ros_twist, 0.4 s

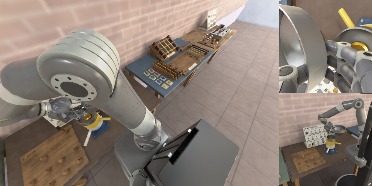R 415 182 289, 8 -62 -78, -10 77 -63, 0, tips 0 -10 174, 30 7 177, 0 10 178, -30 6 176. Base. Camera -4 109 793, 45 -39 -80, -65 -76 0

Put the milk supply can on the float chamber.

twist: {linear: {x: -0.031, y: 0.206, z: 0.008}, angular: {x: 0.00, y: 0.00, z: 0.00}}
gripper: {position: 0.000}
thumb: {thumb_x: 0.000, thumb_y: 0.000, thumb_z: 0.000}
index: {index_x: 0.000, index_y: 0.000, index_z: 0.000}
middle: {middle_x: 0.000, middle_y: -0.002, middle_z: -0.002}
ring: {ring_x: 0.000, ring_y: 0.000, ring_z: 0.000}
cmd_vel: {linear: {x: 0.000, y: 0.000}, angular: {z: 0.000}}
